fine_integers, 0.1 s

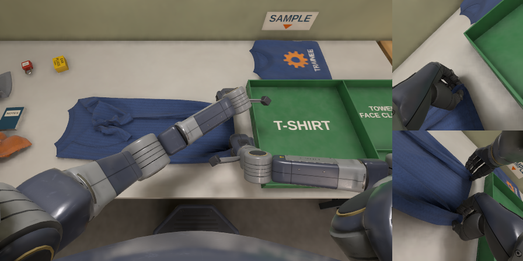R 354 -135 17, 1 0 -100, 100 0 1, 3, tips 17 43 121, 21 61 124, 4 61 123, -12 60 122, -28 62 109. L 552 -137 16, 1 -1 -100, -100 0 -1, 6, tips 16 -42 121, 21 -63 125, 4 -63 124, -13 -61 122, -27 -61 109. Base. Head 0 62. Camera 95 -1 681, 47 0 -88, 0 -100 0
35379,-13545,1693,22174,22204,111,347,1657,4278,12051,2070,6099,12414,435,6150,12346,-1248,5967,12165,-2802,6175,10940,55239,-13700,1559,-22237,22182,-147,561,1648,-4227,12069,2054,-6316,12463,402,-6259,12429,-1271,-6053,12213,-2749,-6135,10928,0,0,0,-1,10828

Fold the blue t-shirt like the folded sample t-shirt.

35656,-13627,1240,22185,22217,31,0,1765,5500,11538,2070,4999,12114,475,5761,12223,-1249,5933,12164,-2796,6103,10941,54916,-13678,1084,-22269,22196,-61,14,1748,-5507,11562,2009,-5094,12054,432,-5727,12217,-1258,-5914,12199,-2741,-6063,10930,6,6,-1,-4,10824
